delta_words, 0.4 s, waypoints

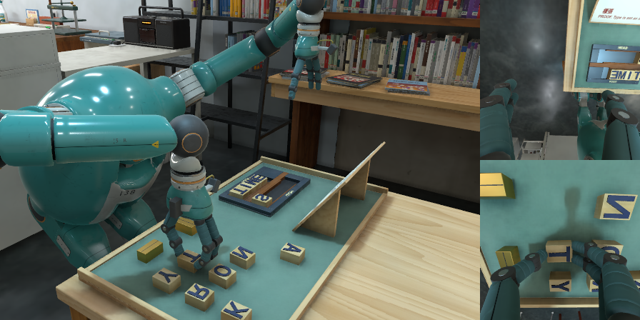R -86 466 647, -1 100 0, 86 0 -52, 35, tips 0 -27 145, 12 25 146, -12 24 147. L 185 269 1158, 0 100 0, -55 0 -83, 126, tips 0 75 145, 12 -74 147, -12 -74 147. Base. Camera 1242, 1 39 92, 100 -1 0

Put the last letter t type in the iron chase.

R right 4 up 33 away 6 tipaway 0 close 15t500517494i500488497m500488497 L right 0 B500500500
